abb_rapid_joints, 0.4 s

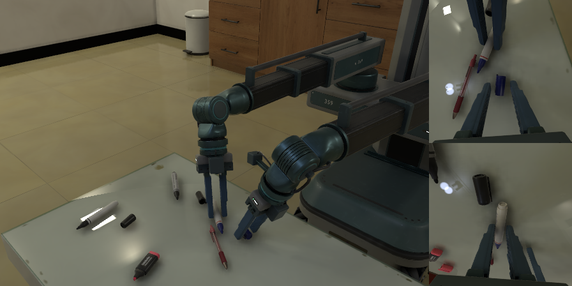R joints 3 124 155 19 -78 -59, 783 -128 465, 23 31 -92, -81 59 0, 20. L joints -9 146 189 23 -85 88, 785 -35 467, 3 -40 -92, -98 15 -10, 35. Torso joints 196. Camera 1318 381 1049, -63 -61 -48, -70 72 0
T_ROB_R: MoveAbsJ [2.6,124.3,155.3,19.1,-77.8,-58.8], vmax, fine, tool0;
T_ROB_R: g_MoveTo 19.9;
T_ROB_L: MoveAbsJ [-8.6,145.9,189.4,23.1,-84.7,87.8], vmax, fine, tool0;
T_ROB_L: g_MoveTo 35.1;
Set_torso [196.3];

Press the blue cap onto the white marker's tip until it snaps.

T_ROB_R: MoveAbsJ [2.6,124.1,155.1,19.1,-77.7,-58.8], vmax, fine, tool0;
T_ROB_R: g_MoveTo 0.0;
T_ROB_L: MoveAbsJ [-8.6,145.1,188.6,23.1,-84.1,87.7], vmax, fine, tool0;
T_ROB_L: g_MoveTo 0.0;
